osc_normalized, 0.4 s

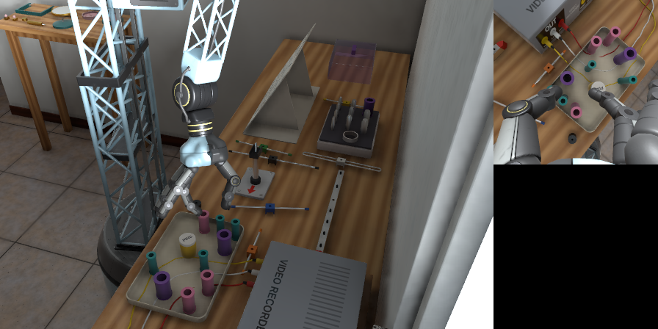R 313 -559 139, 17 -42 -89, -90 -44 4, 48, tips 0 -37 175, 30 124 157, 0 34 178, -30 124 157. Camera 499 -1423 937, -9 79 -61, 99 11 0

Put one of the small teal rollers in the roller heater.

[-0.453, -0.375, -0.023, 0.006, 0.004, -0.244, 0.37, 0.000, 0.000, 0.000, 0.000, 0.000, 0.000, 0.000, 0.000, 0.000, 0.000, 0.000, 0.000]
